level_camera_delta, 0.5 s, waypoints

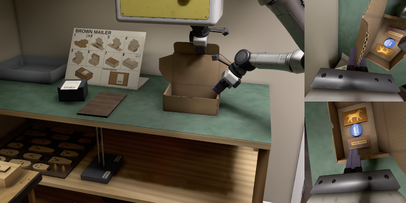R 273 529 1391, -60 78 16, 26 0 97, 0. L 213 382 1498, 13 84 52, -20 54 -82, 2. Base. Camera 1468, 0 39 92, 100 1 0

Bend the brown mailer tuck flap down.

R500509499500500499500 L498519492584502480498 B500500500
